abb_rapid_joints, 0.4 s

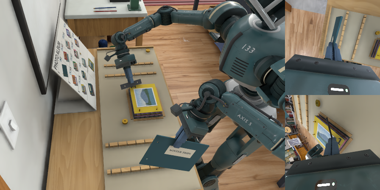R joints 67 51 -76 79 -61 75 -12, 488 -199 86, -15 66 -74, 46 -61 -64, 1. L joints 99 66 -85 123 78 -91 -131, 447 283 235, 38 9 -92, -9 -99 -14, 3. Torso joints 420. Base. Camera 698 691 884, -21 -69 -70, -97 25 5
T_ROB_R: MoveAbsJ [67.5,50.7,-76.3,79.4,-60.9,75.3,-11.7], vmax, fine, tool0;
T_ROB_R: g_MoveTo 0.8;
T_ROB_L: MoveAbsJ [98.6,66.0,-85.4,123.0,77.8,-90.5,-130.6], vmax, fine, tool0;
T_ROB_L: g_MoveTo 3.4;
Set_torso [420.0];
Set_base [0.0,0.0,0.0];

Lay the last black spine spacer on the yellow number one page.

T_ROB_R: MoveAbsJ [56.7,55.6,-74.2,97.6,-54.0,49.9,10.4], vmax, fine, tool0;
T_ROB_R: g_MoveTo 0.2;
T_ROB_L: MoveAbsJ [98.7,66.0,-85.4,123.0,77.8,-90.6,-130.6], vmax, fine, tool0;
T_ROB_L: g_MoveTo 0.5;
